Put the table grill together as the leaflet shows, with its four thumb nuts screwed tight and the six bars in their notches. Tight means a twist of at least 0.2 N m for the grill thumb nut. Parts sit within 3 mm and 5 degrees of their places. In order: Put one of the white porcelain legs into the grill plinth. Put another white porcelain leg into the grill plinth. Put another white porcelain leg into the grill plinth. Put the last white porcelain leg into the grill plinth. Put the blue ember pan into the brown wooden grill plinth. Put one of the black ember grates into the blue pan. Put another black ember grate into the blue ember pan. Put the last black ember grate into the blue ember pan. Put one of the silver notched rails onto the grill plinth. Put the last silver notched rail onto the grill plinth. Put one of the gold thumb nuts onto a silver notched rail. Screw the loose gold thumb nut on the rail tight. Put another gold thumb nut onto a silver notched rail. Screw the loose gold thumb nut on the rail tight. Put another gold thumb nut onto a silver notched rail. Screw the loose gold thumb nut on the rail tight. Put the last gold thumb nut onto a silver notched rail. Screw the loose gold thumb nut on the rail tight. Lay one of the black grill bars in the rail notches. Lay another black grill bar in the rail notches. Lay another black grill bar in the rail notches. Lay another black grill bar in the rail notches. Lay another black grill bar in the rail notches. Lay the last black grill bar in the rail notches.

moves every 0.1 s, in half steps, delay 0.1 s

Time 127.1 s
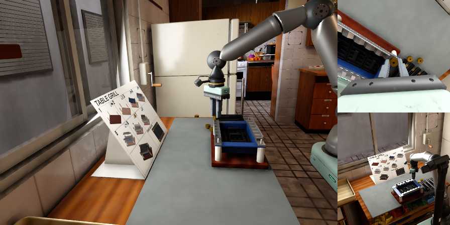C516 R548574473500600500461500592023e628479452

R500500498500602498500
R500500498500602498500
R500500498500600500500
R500500498500600500500
R500500498500602500500
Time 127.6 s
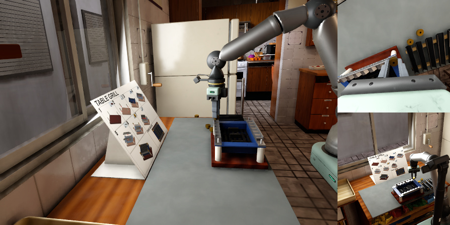C516 R548574473500600500555500584023e627479449

R500500498500602500500
R500500498500600500500
R498500498500600500500
R498500498500602500500
R498500498500602500500
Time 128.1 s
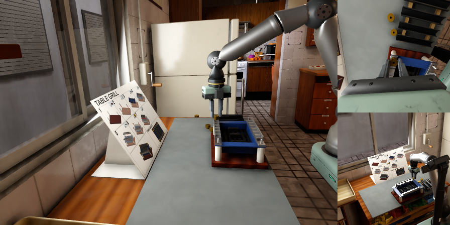C516 R548574473500600500600500501023e626479445

R498500498500600500500
R498500498500600500500
R498500498500602500500
R498500498500602500500
R498500498500600500500e496500491
